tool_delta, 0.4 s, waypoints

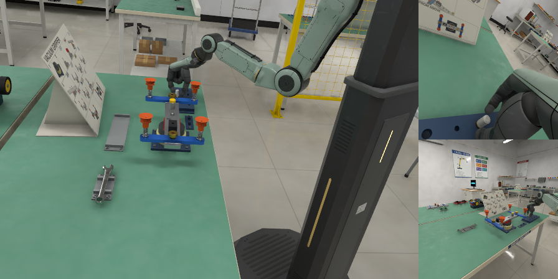R -66 586 1460, -3 100 1, -84 -3 54, 16, tips 19 31 149, 20 81 150, 8 53 90, -14 49 79. Base. Camera 1432, 6 48 87, 99 -11 0

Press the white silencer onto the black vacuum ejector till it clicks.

R500500503500500500498t500503500i499499500m500500500r500500500 B500500499
